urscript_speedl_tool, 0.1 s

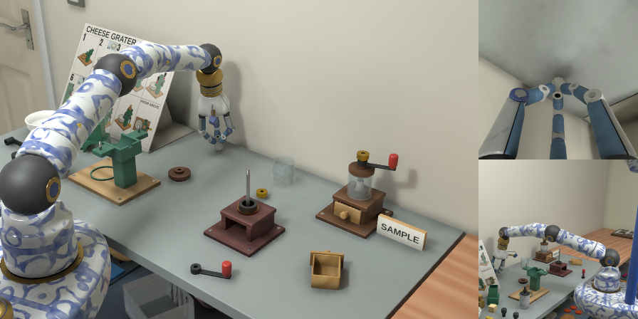R -63 807 1626, 8 99 14, -88 0 48, 10, tips 0 -14 146, 11 6 147, -11 7 146. Base. Camera 1708, 0 47 88, 100 0 0

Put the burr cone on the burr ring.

speedl(in_tool([0.013, -0.042, -0.158, 0.00, 0.00, 0.00]), a=5)
rq_move(255)
set_thumb([0.000, 0.000, 0.000])
set_index([0.000, 0.000, 0.000])
set_middle([0.000, 0.000, 0.000])
set_base([0.000, 0.000, 0.00])
